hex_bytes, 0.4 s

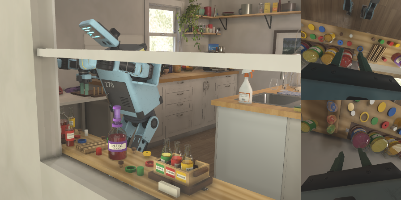R -843 336 2199, -5 98 -21, 96 0 -27, 44. L -425 310 2000, 0 100 0, 68 0 -73, 44. Base. Camera 599, 0 18 98, 100 0 0

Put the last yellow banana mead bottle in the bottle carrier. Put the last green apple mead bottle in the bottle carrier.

80080080080080080099980080080080080080099E80367E800
